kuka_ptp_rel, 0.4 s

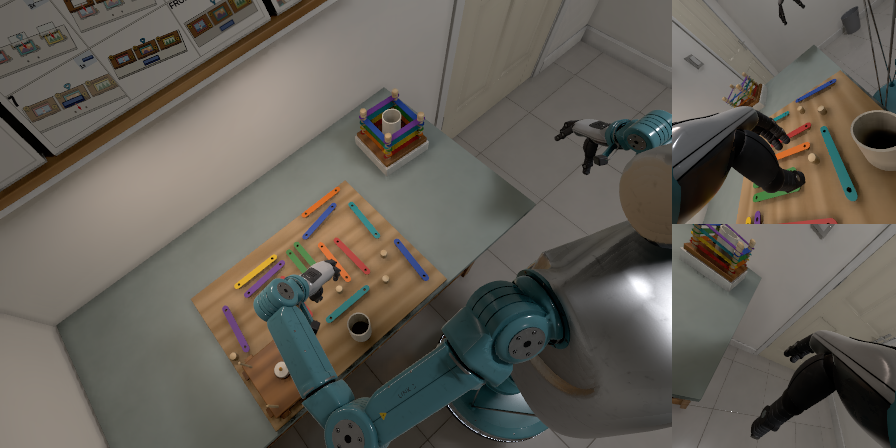R joints 13 17 -8 136 10 -104 18, 414 -228 168, 0 0 -100, 100 0 0, 96, tips 15 -12 123, 21 106 124, 4 106 125. L joints -32 58 39 99 101 -74 -68, 310 492 132, 1 -2 -100, -62 78 -3, 47, tips 15 -16 124, 21 -78 126, 4 -78 125. Torso joints 339. Base. Camera -4 452 1070, 45 -4 -89, -31 -94 -12

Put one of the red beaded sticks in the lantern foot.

L: PTP_REL {A1 24.19, A2 4.50, A3 -33.09, A4 -4.02, A5 -0.90, A6 6.82, A7 -2.58}
L: GRIP(46.7)
